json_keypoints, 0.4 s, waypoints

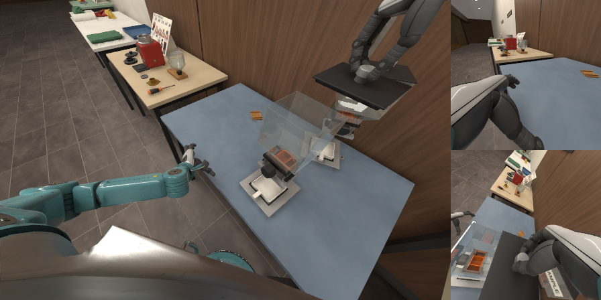R 488 -151 465, -13 1 -99, 87 49 -11, 19, tips 20 28 127, 22 63 124, 3 61 121. L 468 207 59, 54 -39 -75, -64 -77 -5, 96, tips 15 36 106, 21 -130 107, 4 -130 108. Base. Camera 137 21 587, 60 17 -78, 28 -96 0
{"right": {"points": [503.5, -152.3, 584.3, 471.2, -160.3, 467.4, 505.0, -141.3, 463.2], "thumb": [19.6, 28.3, 126.5], "index": [22.2, 63.4, 123.9], "middle": [2.8, 61.3, 121.5]}, "left": {"points": [403.9, 254.3, 148.1, 431.5, 162.5, 55.5, 505.4, 251.8, 61.7], "thumb": [15.2, 36.3, 106.5], "index": [21.1, -129.8, 107.1], "middle": [3.7, -130.0, 108.5]}, "base": [0.0, 0.0, 0.000]}

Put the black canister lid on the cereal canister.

{"right": {"points": [462.6, -81.4, 566.7, 435.9, -85.1, 449.2, 456.9, -73.1, 446.5], "thumb": [19.7, 60.0, 115.7], "index": [20.6, 47.4, 117.8], "middle": [4.9, 48.4, 115.0]}, "left": {"points": [403.8, 254.5, 148.5, 431.4, 162.7, 55.9, 505.3, 251.9, 62.2], "thumb": [15.3, 36.8, 106.1], "index": [21.2, -129.8, 107.1], "middle": [4.5, -129.9, 108.7]}, "base": [-0.1, -0.1, 0.000]}
